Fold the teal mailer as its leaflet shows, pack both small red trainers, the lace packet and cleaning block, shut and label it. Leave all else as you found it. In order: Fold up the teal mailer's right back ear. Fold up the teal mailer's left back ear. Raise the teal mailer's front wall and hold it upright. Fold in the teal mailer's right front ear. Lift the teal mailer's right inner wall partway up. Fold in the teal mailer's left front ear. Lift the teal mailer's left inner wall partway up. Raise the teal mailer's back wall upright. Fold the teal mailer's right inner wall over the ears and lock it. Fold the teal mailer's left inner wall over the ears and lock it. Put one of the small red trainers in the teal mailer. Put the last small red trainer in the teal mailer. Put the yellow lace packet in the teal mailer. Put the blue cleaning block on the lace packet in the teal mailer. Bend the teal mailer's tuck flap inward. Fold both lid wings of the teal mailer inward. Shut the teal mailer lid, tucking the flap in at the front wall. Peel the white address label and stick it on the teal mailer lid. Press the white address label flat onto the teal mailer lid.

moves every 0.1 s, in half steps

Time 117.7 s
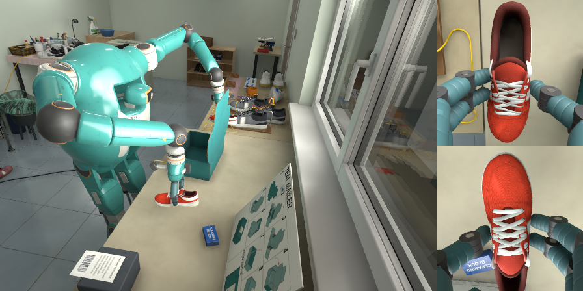C530 R476659428500600500502500600038t500473645i512528646m488526647e416577388 L514654586521598495477500403038t500528645i512475647m488471646e462557636

R490484570502514501500 L416474444
R490482570500514500500 L430478425
R490480570500514500500 L444482411500502500500
R490482570500514500500 L455486404
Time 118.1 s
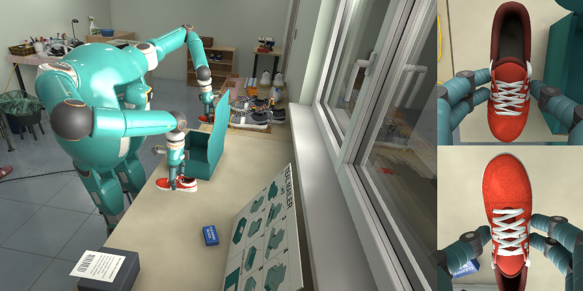C530 R474656441500600500511500599037t500473645i512528646m488526647e422576391 L501650572521598495476500403038t500528645i512475647m488471646e463556635

R491482569500514500500 L463490398e581500438
R493484570500514500500 L470494396e590498422
R496488570502512501500e542496533 L474500394500502500500e592504407
R499492572502510501500 L480514399e586516402
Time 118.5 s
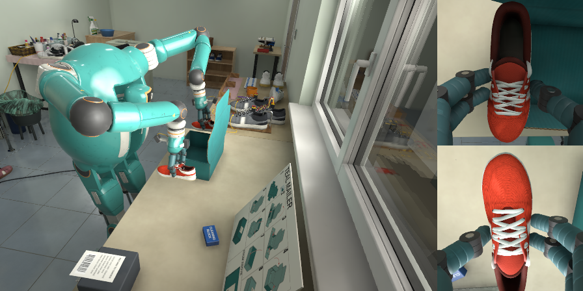C530 R472653457500600500521500598037t500473645i512528646m488526647e430576397 L494649550521598495475500403038t500528645i512475647m488471646e482557619

R505492572500508500500 L485532406499502502500e575526396
R502500557500504500500 L490536431
R502500525 L496518468
hold
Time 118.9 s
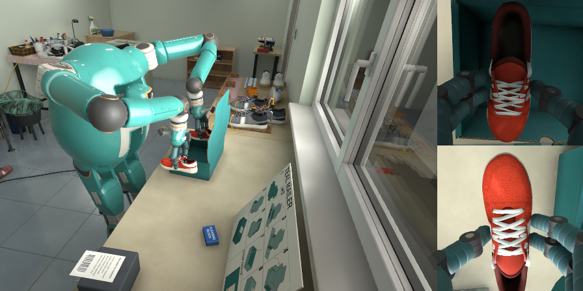C530 R473652468500600500525500597037t500473645i512528646m488526647e437576404 L492655535520598495475500403038t500528645i512475647m488471646e493561603

hold
hold
R500500500 L500500500
L501506498
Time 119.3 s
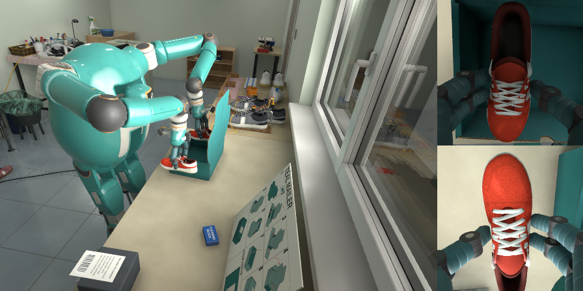C530 R473652468500600500525500597037t500473645i512528646m488526647e437576404 L492655535520598495475500403038t500528645i512475647m488471646e493561603

L505540497500498500500
L508578496
L505592497
L503584500e514556478
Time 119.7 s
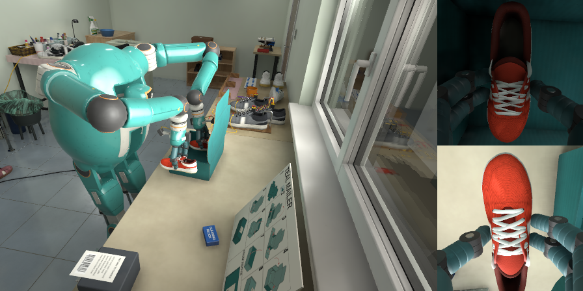C530 R473652468500600500525500597037t500473645i512528646m488526647e437577404 L493670534519598495476500403038t500528645i512475647m488471646e496571599

L500564500e510542482
L497546500t500491497i500507498m500507498e505532488
L497524500t500497499i500502499m500503499
Lt500501500i500499500m500499500
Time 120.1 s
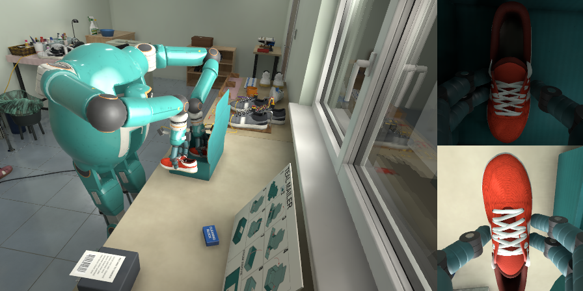C530 R473652468500600500525500597037t500473645i512528646m488526647e437576404 L493678534520598495476499403040t500529645i512474646m488471646e498578597

Lt500502500i500498500m500498500
Lt500503500i500497500m500497500
Lt500504500i500496500m500496500
Lt500508500i500490500m500492500
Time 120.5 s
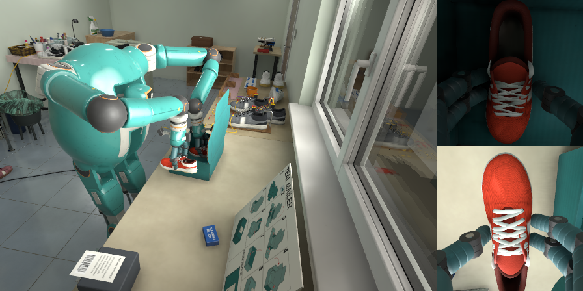C530 R473652468500600500525500597037t500473645i512528646m488526647e437577404 L492679534519598495476500403047t500533645i512470647m488467646e498578597

Lt500508500i500492500m500494500
Lt500504500m500497500
hold
L500494500
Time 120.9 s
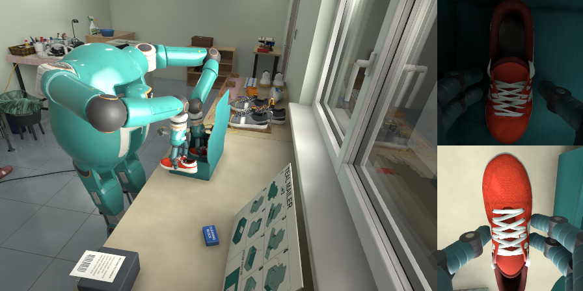C530 R473652468500600500525500597037t500473645i512528646m488526647e437576404 L492679534520598495476500403059t500538645i512463646m488462646e498578597

L500462500
R500496503 L500430500
R503482515 L501412498
R507472532 L500414503e486436520
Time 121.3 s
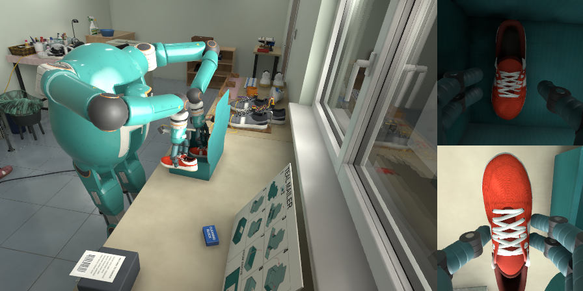C530 R473651469500600500525500597037t500473645i512528646m488526647e438576404 L493666534520598495476500403059t500538645i512463646m488462646e496570600

R515478560 L503420521e475438536
R520492582 L506430542e459446557
R522500595 L511446564
R524504596 L512464578
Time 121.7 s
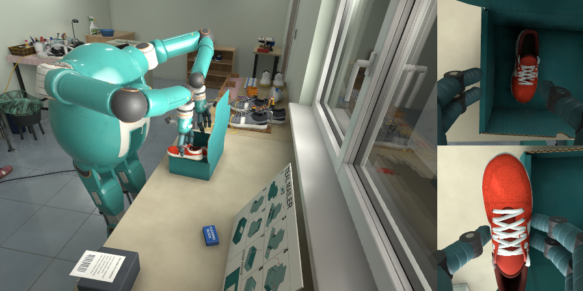C530 R477648488500600500525500597037t500473645i512528646m488526647e447575417 L494650545520598495476500403059t500538645i512463646m488462646e487558612

R523508593t500511497m500488496 L510482587
R529504593 L512488588
R536500591 L512492591
R538502588 L512494591
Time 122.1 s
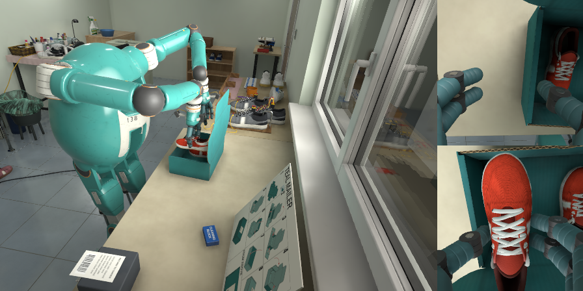C530 R484649507499600500525500597037t500472645i512528646m488525646e455578436 L497648564520598494475500403059t500538645i512463646m488462646e470556630

R539518578e520512585 L513496590
R535536564e513518577 L511498586
R521528537 L506498552
hold
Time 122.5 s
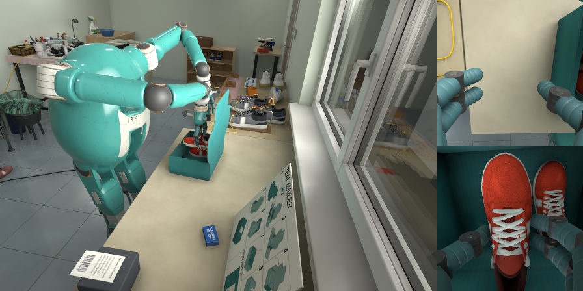C530 R490654519499600500525500597037t500472645i512528646m488525646e458582451 L499647578520598494475500403059t500538645i512463646m488462646e455555639

R501500498 L501500498
hold
R500506500
R507540501500502500500
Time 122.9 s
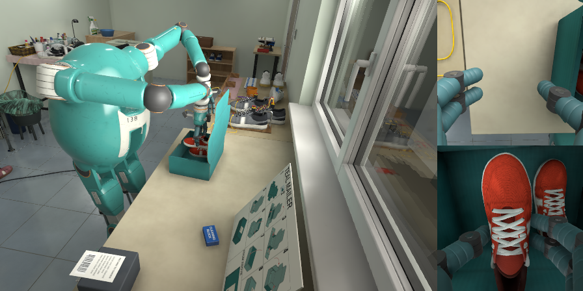C530 R490656519500600500525500597037t500472645i512528646m488525646e458582451 L499647578520598495476500403059t500538645i512463646m488462646e455555639

R512578502500504500500
R509592502 L500500500
R503584500
R498564499
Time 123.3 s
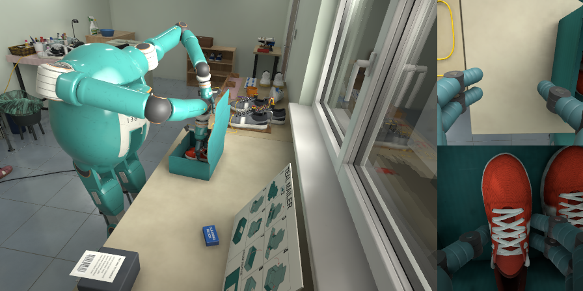C530 R491674519499600500527500596037t500472645i512528646m488525646e457593455 L499647578520598495476500403059t500538645i512463646m488462646e455555639

R497546500t500509498i500493498m500491498
R500524500t500503499i500498499m500497499
R500508500t500499500i500501500m500501500
Rt500498500i500503500m500502500
Rt500498500i500504500m500503500
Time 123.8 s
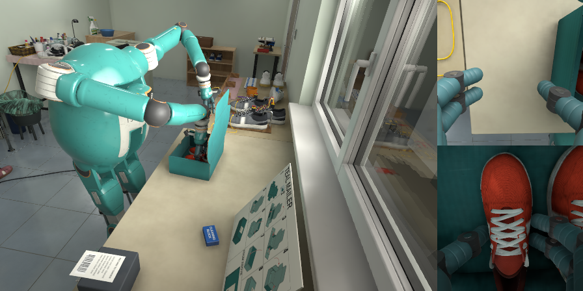C530 R491678519500600500527500596041t500470645i512529646m488527646e456597456 L499647578520598495476500403059t500538645i512463646m488462646e455555639

Rt500497500i500505500m500504500
Rt500492500i500509500m500510500
Ri500509500
Rt500495500i500508500m500506500
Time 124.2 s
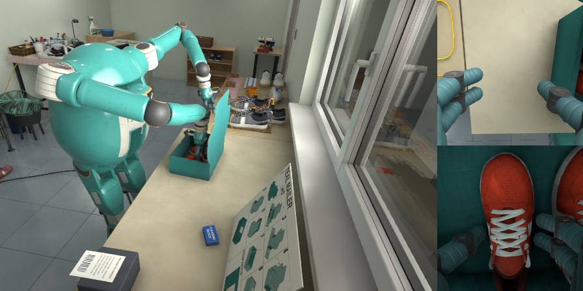C530 R491679519500600500526500596055t500463645i512536646m488535646e456597456 L499647578520598495476500403059t500538645i512463646m488462646e455555639

hold
R500494500
R500464500i500500501e507472495
R500430500i500497500
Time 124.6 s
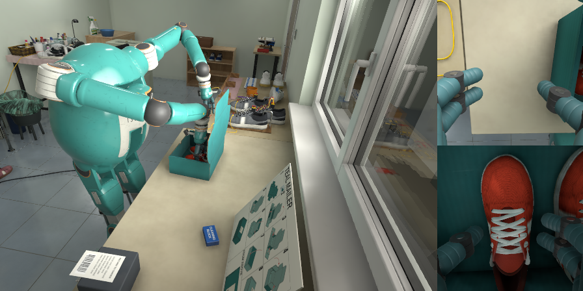C530 R491676519500600500526500596060t500462645i512541646m488537646e456595455 L499647578520598495476500403059t500538645i512463646m488462646e455555639

R500412500i500496500
R498414496t500495500i500502500m500505500
R493422468t500486500i500512500m500514500
R485434435t500479500i500520500m500521500
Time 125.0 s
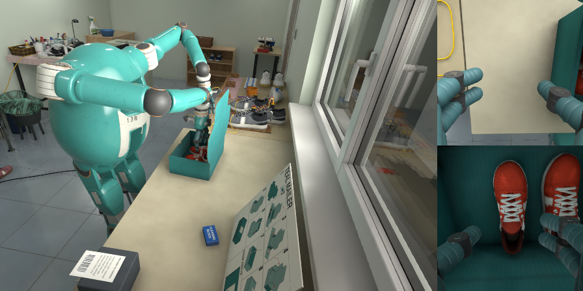C530 R490658516500600500526500596068t500457646i512542647m488541646e458584450 L499647578520598495476500403059t500538645i512463646m488462646e455555639

R478452408t500480500i500522500m500522500e485462406
R476470398t500485500e476470401
R477480394m500508500e468480402
R477486394t500496500e461486404
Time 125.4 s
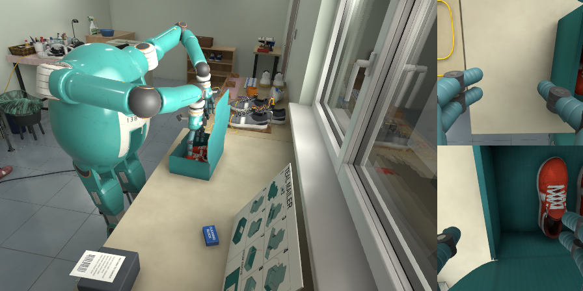C530 R486650495500600501527499596110t500436646i512563647m488563647e453578428 L499647578520598495476500403059t500538645i512463646m488462646e455555639

R478490393499498502500e454486409
R480492391e449488412
R483492394499498502500e445488419
R483496394e440488423
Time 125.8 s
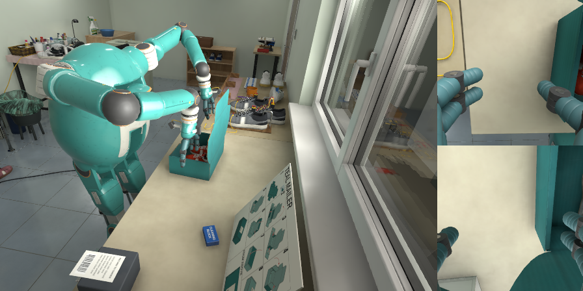C530 R482648472500600500525500597112t500434646i512564647m488564647e442575409 L499647578520598495476500403059t500538645i512463646m488462646e455555639

R484496392500498500500
R485498391500496500500
R487498392
R487498392
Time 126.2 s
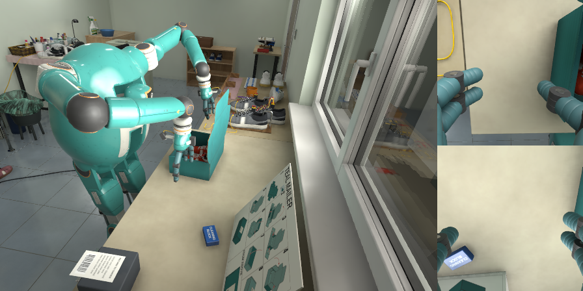C530 R479647449500600501523499597112t500434646i512564647m488564647e427573395 L499647578520598495475500403059t500538645i512463646m488462646e455555639

R488500393499498502500
R490502392e437488463
R490502392500498500500e441486468
R488500393
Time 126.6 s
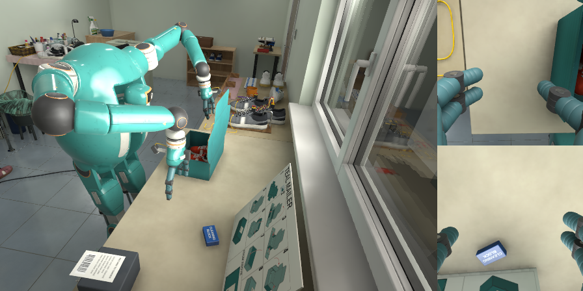C530 R477647428500600500522500597112t500434646i512564647m488564647e414571386 L499647578520598495476500403059t500538645i512463646m488462646e455555639

R487502392
R490500392
R490502392
R490502392
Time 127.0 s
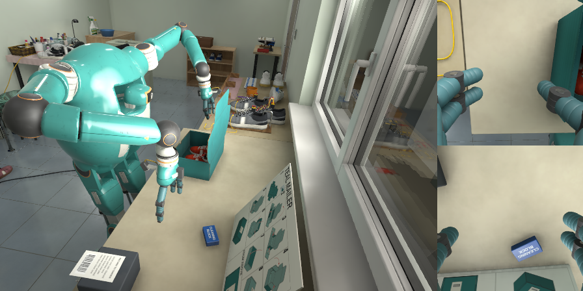C530 R474648405500600501522499598112t500434646i512564647m488564647e403571382 L499647578520598495476500403059t500538645i512463646m488462646e455555639

R488504390
R487504392e478498495
R487506392e485500496
R488506393e493506496
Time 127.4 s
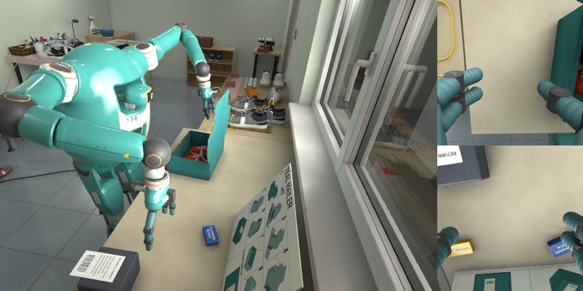C530 R471648378500600500522500598112t500434646i512564647m488564647e398571381 L499647578520598495476500403059t500538645i512463646m488462646e455555639

R486512393e501514498
R487508392e507516501
R488512393e517522504
R488518400e528526508
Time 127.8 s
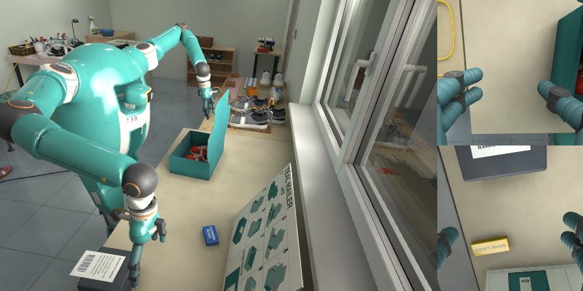C530 R468650358500600500522500598112t500434646i512564647m488564647e400575381 L499647578520598495476500403059t500538645i512463646m488462646e455555639

R491510437
R497502476
hold
hold
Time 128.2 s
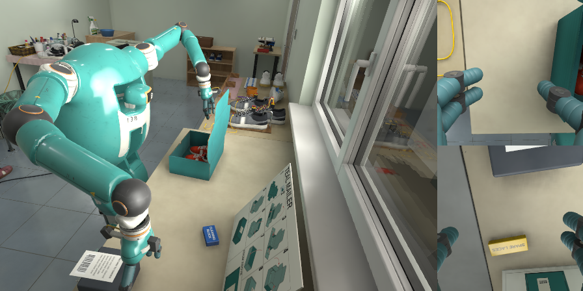C530 R467652347500600500522500598112t500434646i512564647m488564647e402577382 L499647578520598495476500403059t500538645i512463646m488462646e455555639

hold
hold
B500498502
B501492508
B502484517
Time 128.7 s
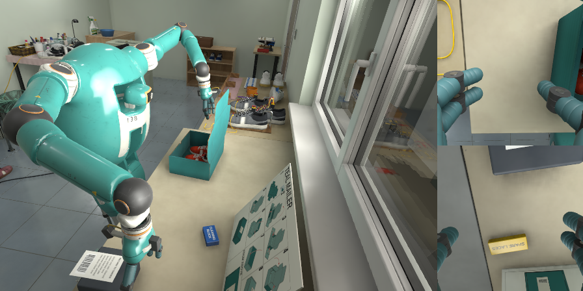C530 R468652347500600500521500598112t500434646i512564647m488564647e403577380 L498647578520598495476500403059t500538645i512463646m488462646e453555638

B502477524
B503472530
B504469532
B504469532
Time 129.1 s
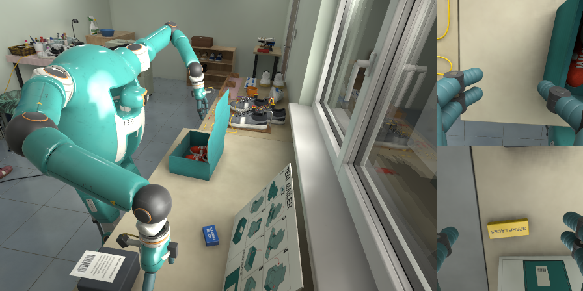C530 R479652342500600500513500599112t500434646i512564647m488564647e412577371 L490647575521598497485500401059t500538645i512463646m488462646e440555632

B503472529
B502477524
B502484517
hold
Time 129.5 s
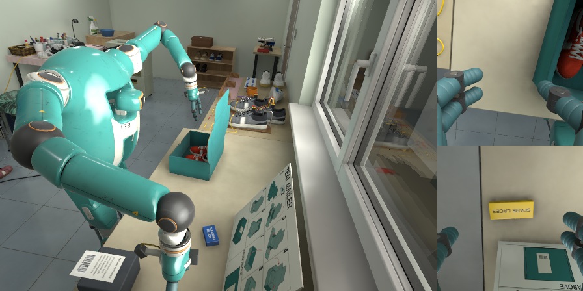C530 R489653338500600500506500600112t500434646i512564647m488564647e420577362 L483647572521598498492500400059t500538645i512463646m488462646e429555625

hold
R502498504500500500500 L502502504499500502500
hold
R498500499
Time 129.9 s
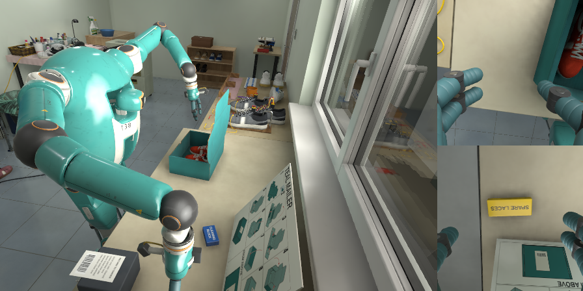C530 R490652339500600500505500600112t500434646i512564647m488564647e420577363 L483647573520598498492500400059t500538645i512463646m488462646e429555625

hold
hold
hold
R506546500500502500500
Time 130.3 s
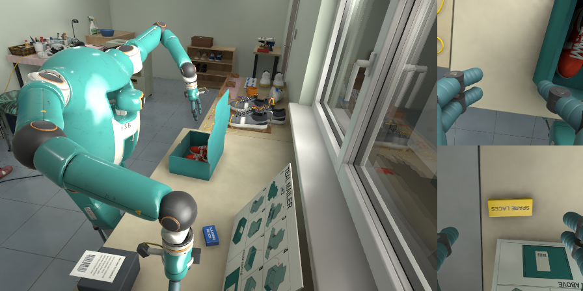C530 R489652339500600500505500600112t500434646i512564647m488564647e420577362 L483647572520598498492500400059t500538645i512463646m488462646e429555625

R513592498
R514614496500502500500
R513602498
R506588500
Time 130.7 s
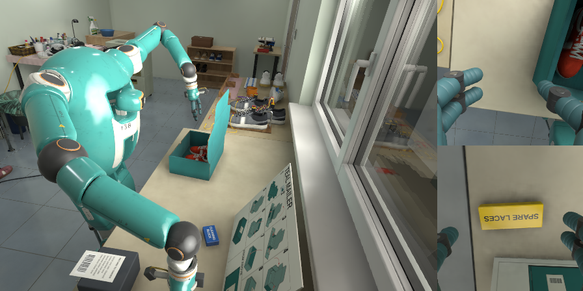C530 R492671339500600500507500600112t500434646i512564647m488564647e427590368 L483647572520598498492500400059t500538645i512463646m488462646e429555625

R503568500
R501536498
R500512500
hold
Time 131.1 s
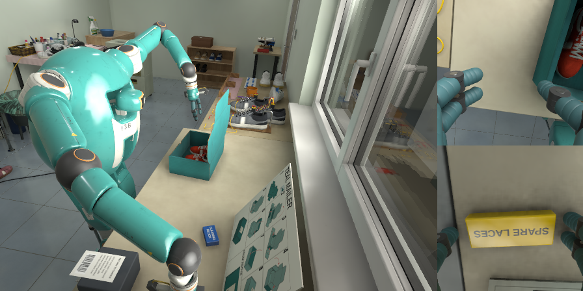C530 R492682339500600500507500600112t500434646i512564647m488564647e430597371 L483647572520598498492500400059t500538645i512463646m488462646e429555625

hold
Rt500505500i500496500m500496500
Rt500506500i500495500
Rm500496500
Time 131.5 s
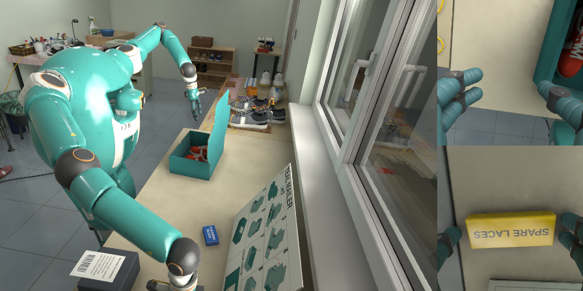C530 R492682339500600500507500600103t500440646i512560647m488560647e430597371 L483647572520598498492500400059t500538645i512463646m488462646e429555625

Ri500495500m500495500
Rt500501500i500495500
Rt500502500i500495500m500495500
Rt500503500i500495500m500495500
Rt500503500i500495500m500495500
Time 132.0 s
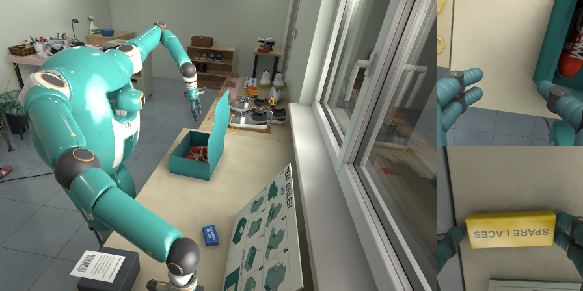C530 R492682339500600500507500600096t500442646i512554647m488555647e430597371 L483647572520598498492500400059t500538645i512463646m488462646e429555625

Rt500503500i500495500m500495500
Rt500503500i500495500m500495500
Rt500504500i500495500m500495500
Rt500502500i500495500m500495500
Rt500501500i500499500m500499500
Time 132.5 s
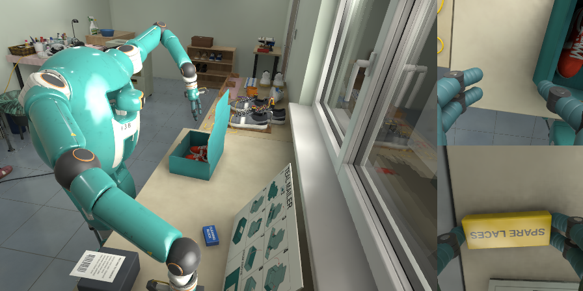C530 R492682339500600500507500600087t500444646i512549646m488549647e430597371 L483647572520598498492500400059t500538645i512463646m488462646e429555625

Rt500505500i500497500m500497500
Rt500509500i500495500m500495500
Rt500511500i500493500m500494500
Rm500493500
Rt500511500i500490500m500491500
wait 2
R498484521
R494468547e464452465
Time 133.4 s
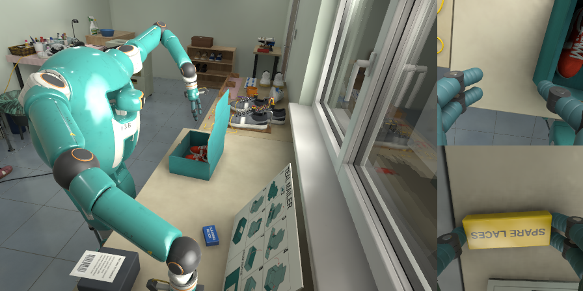C530 R492681340500600500507500600085t500447645i512548647m488548647e428595370 L483647572520598498492500400059t500538645i512463646m488462646e429555625

R486462575e459440462
R482466595e462448468
R480472607502490501500e470460477
R483474609502480501500e482468487
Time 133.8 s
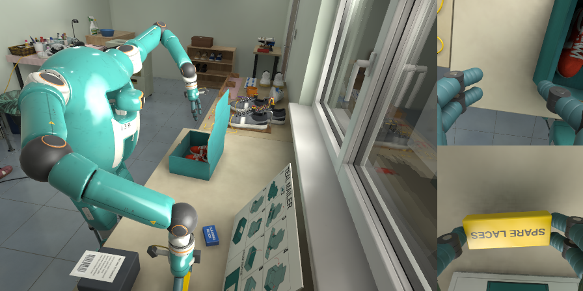C530 R489674359500600500504500600084t500447645i512548647m488548647e420584363 L483647572520598498492500400059t500538645i512463646m488462646e429555625

R483474606502472501500e490474494
R483478606502470501500e498480499
R483480606502470501500e504484501
R485478608500468500500e512486505
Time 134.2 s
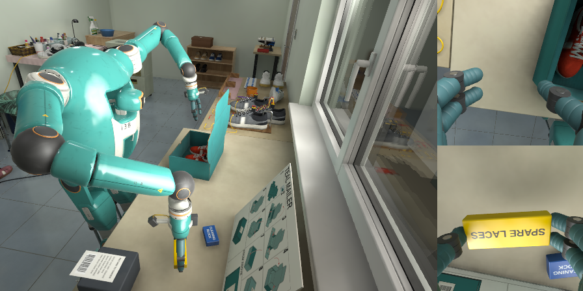C530 R485669382500600500483500599084t500447645i512548647m488548647e419579362 L483647572520598498492500400059t500538645i512463646m488462646e429555625

R482480605500468500500
R485476605502470501500
R485476605502470501500
R485478605500470500500
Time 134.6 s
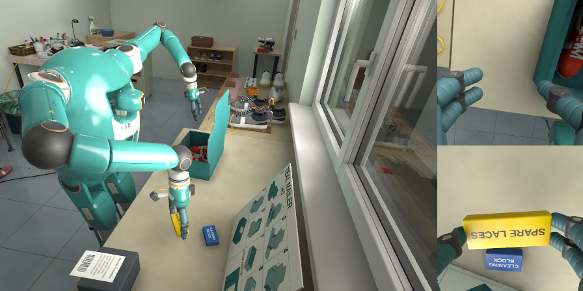C530 R482664404500600500461500592084t500447645i512548647m488548647e424578364 L483647572520598498492500400059t500538645i512463646m488462646e429555625

R485478605500470500500
R486476606502470501500e548494533
R487478605502470501500e553494540
R487478605500470500500e553498545
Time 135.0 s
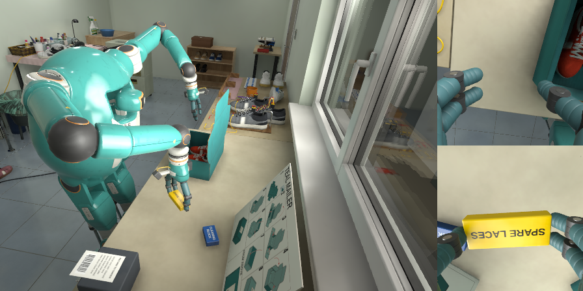C530 R478659427500600500441500581084t500447645i512548647m488548647e433577371 L483647572520598498492500400059t500538645i512463646m488462646e429555625

R490478604500470500500e555500552
R493478607502470501500e559500560
R494482605502470501500
R496482607502470501500
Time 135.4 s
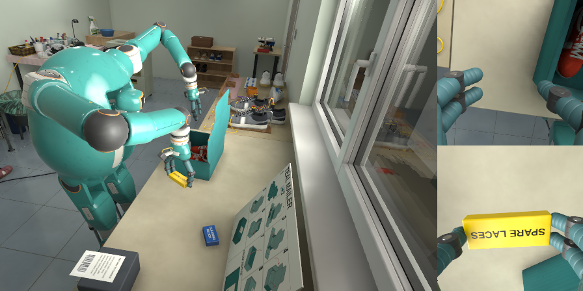C530 R476654450500600500425500566084t500447645i512548647m488548647e446577384 L483647572520598498492500400059t500538645i512463646m488462646e429555625

R502484606500470500500
R506486607500470500500
R513488608500468500500
R517492606501470498500e541498597
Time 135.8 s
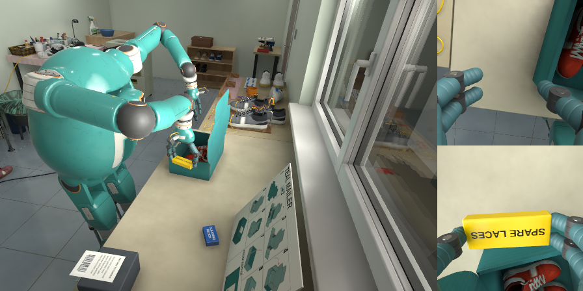C530 R477651474500600500412500547084t500447645i512548647m488548647e457578402 L483647572520598498492500400059t500538645i512463646m488462646e429555625

R520498606501470498500
R525506603500472500500
R528528594502478501500
R526544577501484498500
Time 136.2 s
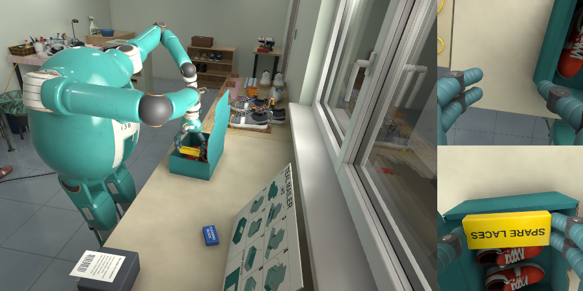C530 R482653496499600500404499528084t500447645i512548647m488548647e463581424 L483647572520598498492500400059t500538645i512463646m488462646e429555625

R515534544501492498500
hold
hold
hold
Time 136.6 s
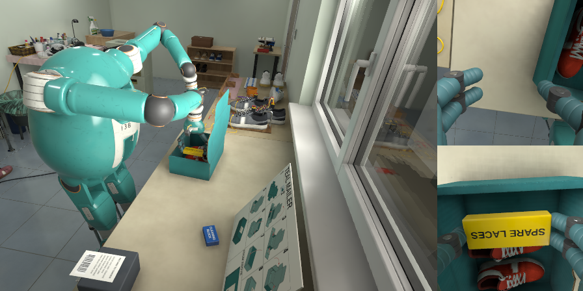C530 R484658501500600500403500525084t500447645i512548647m488548647e463584430 L483647572520598498492500400059t500538645i512463646m488462646e429555625

R497542500
R495584503500502500500
R493596502e493552518
R499582502e493542515
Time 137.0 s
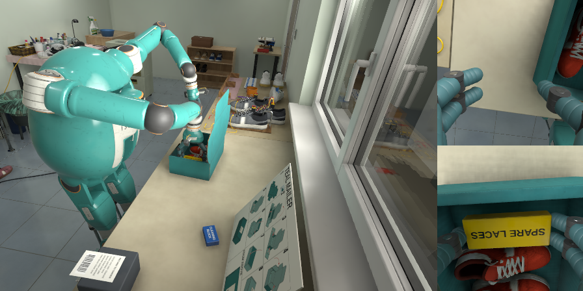C530 R483669502500600500403500526084t500447645i512548647m488548647e462591432 L483647572520598498492500400059t500538645i512463646m488462646e429555625

R501566498e492536512
R500548500t500508501i500493500m500494500
R501524498t500503500i500498500m500498500
Rt500499500i500501500m500501500
